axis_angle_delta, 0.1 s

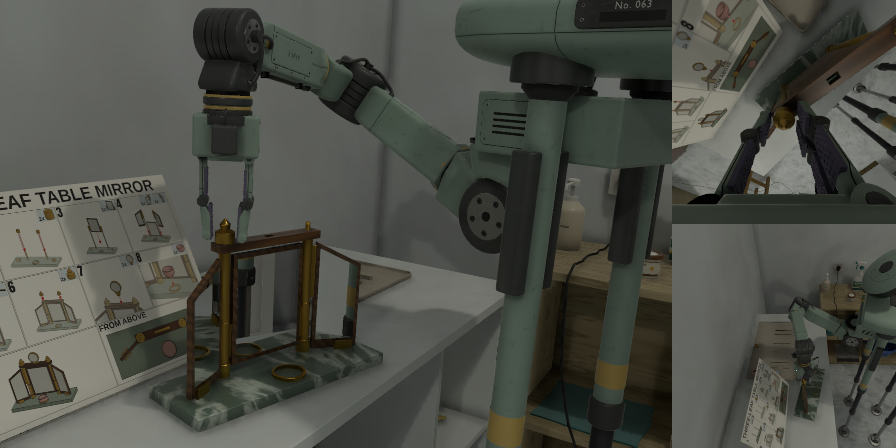R 420 365 234, 0 1 -100, -59 -80 0, 33. Base. Camera -332 839 428, 73 -65 -21, -66 -75 5

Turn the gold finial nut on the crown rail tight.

position: 0.0 0.0 0.2; rotation: 0.00 -0.01 1.00 28.8
